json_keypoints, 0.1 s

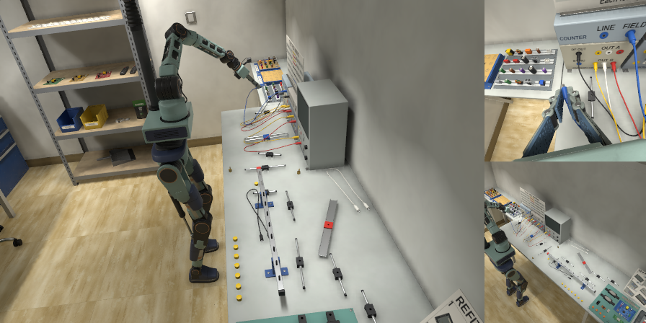R 482 530 174, 60 19 -78, 30 -95 0, 11. Base. Camera 342 -1589 994, -1 84 -55, 99 -6 -10
{"arm": {"points": [409.9, 508.0, 267.0, 477.6, 545.0, 173.8, 486.8, 515.6, 173.9]}, "base": [0.0, 0.0, 0.000]}

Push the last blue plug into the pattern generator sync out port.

{"arm": {"points": [444.6, 546.1, 231.5, 520.2, 566.9, 139.8, 522.9, 541.8, 139.9]}, "base": [-0.1, 0.0, 0.000]}
